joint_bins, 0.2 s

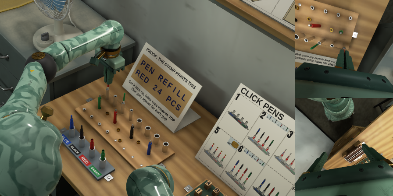R joints 128 12 -97 113 144 -95 125, 349 7 244, 0 0 -100, 0 100 0, 110. L joints 63 79 -49 51 117 -111 35, 385 716 108, -1 0 -100, -50 87 0, 4. Torso joints 291. Base. Camera 166 -478 1159, 22 70 -68, 97 -21 10

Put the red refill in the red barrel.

128 128 128 128 128 128 128 255 139 129 131 130 130 110 137 0 128 128 128 128
